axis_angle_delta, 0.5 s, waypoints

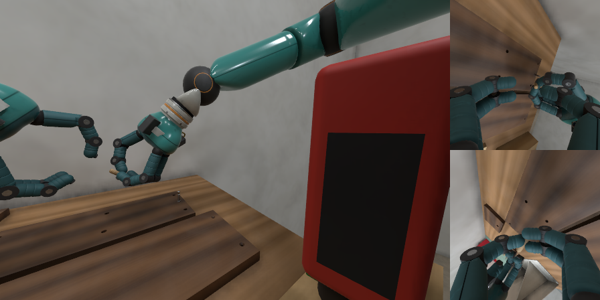R 517 -46 106, 27 62 -74, -69 -42 -59, 0, tips 0 -9 130, 12 4 129, -12 7 131. L 510 9 129, 33 -61 -72, 27 -67 69, 33, tips 0 30 130, 12 -20 131, -12 -20 131. Base. Camera 173 -52 197, 82 -56 -14, -56 -83 0

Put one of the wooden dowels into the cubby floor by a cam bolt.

right position: 0.1 1.6 -2.8; rotation: 0.12 -0.77 0.62 6.7; gripper: 0.0; thumb: 0.0 0.2 -0.1; index: 0.0 0.0 0.0; middle: 0.0 -0.5 -0.3
left position: -0.7 -1.7 -1.6; rotation: 0.20 -0.70 -0.68 6.4; gripper: 1.9; thumb: 0.0 -1.0 -0.1; index: 0.0 0.3 -0.1; middle: 0.0 0.3 -0.1
